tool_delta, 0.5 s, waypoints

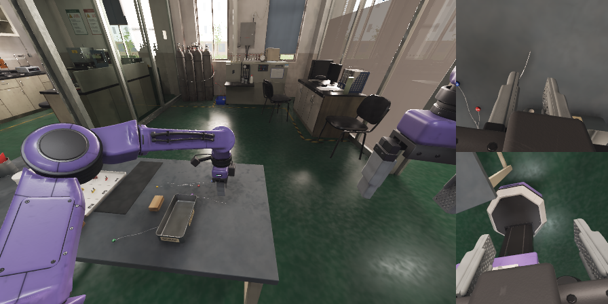R 273 190 175, 0 100 0, 96 0 -27, 94. L -22 447 436, 0 100 -1, -12 -1 -99, 30. Base. Camera 533, 0 54 84, 100 0 0

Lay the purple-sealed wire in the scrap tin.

R500500500 L503492548500500512500 B500500500
